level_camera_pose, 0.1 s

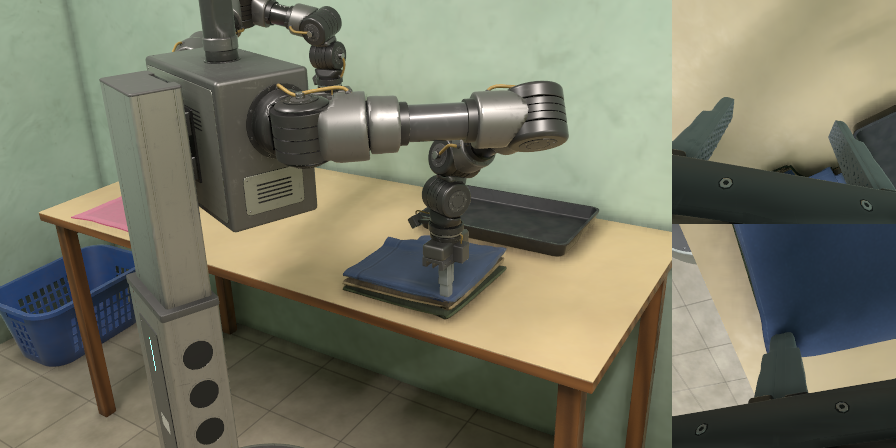R 184 734 1334, 0 100 0, 60 0 80, 0. L -41 545 1876, 0 100 0, 99 0 15, 90. Base. Camera 797, -2 39 92, 100 6 0
R546684583500600500560500580000 L490636719500600500599500515090 B500500500

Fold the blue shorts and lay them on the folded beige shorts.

R546685583
